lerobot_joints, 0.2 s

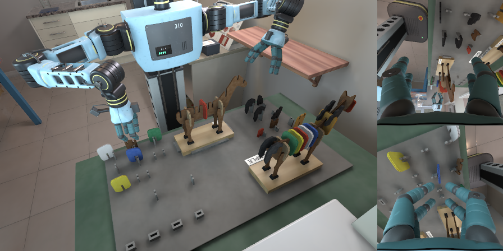R joints 83 72 -80 122 90 -94 -114, 401 -274 958, 0 1 -100, -96 28 1, 19, tips 19 -18 131, 19 18 131, -19 18 131, -19 -18 131. L joints 97 100 -83 127 -62 87 38, 340 303 1036, 6 -42 -91, 99 14 0, 112, tips 19 66 131, 19 -66 131, -19 -66 131, -19 66 131. Torso joints 678. Base. Camera 922 -252 1419, -69 25 -68, 40 91 -7
{"right_j1.pos": 82.8, "right_j2.pos": 72.1, "right_j3.pos": -79.7, "right_j4.pos": 121.7, "right_j5.pos": 90.4, "right_j6.pos": -93.7, "right_j7.pos": -114.3, "right_grip.pos": 17, "right_thumb_x.pos": 18.8, "right_thumb_y.pos": -17.7, "right_thumb_z.pos": 131.1, "right_index_x.pos": 18.6, "right_index_y.pos": 17.7, "right_index_z.pos": 131.1, "right_middle_x.pos": -18.6, "right_middle_y.pos": 18.1, "right_middle_z.pos": 130.9, "right_ring_x.pos": -18.6, "right_ring_y.pos": -17.6, "right_ring_z.pos": 131.3, "left_j1.pos": 97.2, "left_j2.pos": 99.7, "left_j3.pos": -82.5, "left_j4.pos": 127.2, "left_j5.pos": -62.2, "left_j6.pos": 87.0, "left_j7.pos": 38.1, "left_grip.pos": 100, "left_thumb_x.pos": 18.6, "left_thumb_y.pos": 66.0, "left_thumb_z.pos": 131.1, "left_index_x.pos": 18.6, "left_index_y.pos": -66.1, "left_index_z.pos": 131.0, "left_middle_x.pos": -18.6, "left_middle_y.pos": -66.1, "left_middle_z.pos": 131.0, "left_ring_x.pos": -18.6, "left_ring_y.pos": 66.0, "left_ring_z.pos": 131.1, "t1.pos": 677.9, "forward.pos": 0.0, "left.pos": 0.0, "turn_left.pos": 0.0}

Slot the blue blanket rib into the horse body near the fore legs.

{"right_j1.pos": 77.8, "right_j2.pos": 74.8, "right_j3.pos": -82.5, "right_j4.pos": 121.3, "right_j5.pos": 85.1, "right_j6.pos": -87.6, "right_j7.pos": -121.8, "right_grip.pos": 17, "right_thumb_x.pos": 18.8, "right_thumb_y.pos": -17.7, "right_thumb_z.pos": 131.1, "right_index_x.pos": 18.6, "right_index_y.pos": 17.8, "right_index_z.pos": 131.1, "right_middle_x.pos": -18.6, "right_middle_y.pos": 17.4, "right_middle_z.pos": 130.8, "right_ring_x.pos": -18.6, "right_ring_y.pos": -17.5, "right_ring_z.pos": 131.4, "left_j1.pos": 97.2, "left_j2.pos": 99.7, "left_j3.pos": -82.6, "left_j4.pos": 127.2, "left_j5.pos": -62.3, "left_j6.pos": 87.0, "left_j7.pos": 38.1, "left_grip.pos": 100, "left_thumb_x.pos": 18.6, "left_thumb_y.pos": 66.1, "left_thumb_z.pos": 131.1, "left_index_x.pos": 18.6, "left_index_y.pos": -66.1, "left_index_z.pos": 131.0, "left_middle_x.pos": -18.6, "left_middle_y.pos": -66.1, "left_middle_z.pos": 131.0, "left_ring_x.pos": -18.6, "left_ring_y.pos": 66.1, "left_ring_z.pos": 131.1, "t1.pos": 677.9, "forward.pos": 0.0, "left.pos": 0.0, "turn_left.pos": 0.0}
